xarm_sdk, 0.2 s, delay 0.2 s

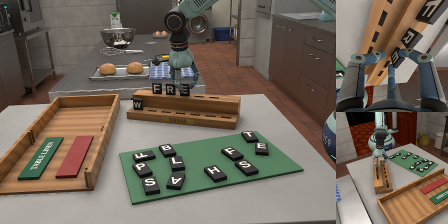R 512 -298 120, -7 -17 -98, -36 -91 19, 36, tips 0 -25 145, 24 11 146, -24 12 146. Base. Camera 596 841 481, -2 -93 -37, -100 4 -4
arm.set_servo_cartesian([512.5, -298.4, 120.3, 169.3, 0.1, -21.7])
arm.set_gripper_position(217)
arm.move_thumb(0.0, -24.8, 145.4)
arm.move_index(24.0, 11.5, 145.8)
arm.move_middle(-24.2, 12.0, 145.8)
base.move(0.0, 0.0, 0.0)

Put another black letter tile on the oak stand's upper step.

arm.set_servo_cartesian([510.4, -297.1, 125.6, 169.3, 0.2, -21.7])
arm.set_gripper_position(272)
arm.move_thumb(0.0, -31.5, 146.5)
arm.move_index(27.2, 15.7, 146.8)
arm.move_middle(-26.9, 15.2, 146.9)
base.move(0.0, -0.2, 0.0)
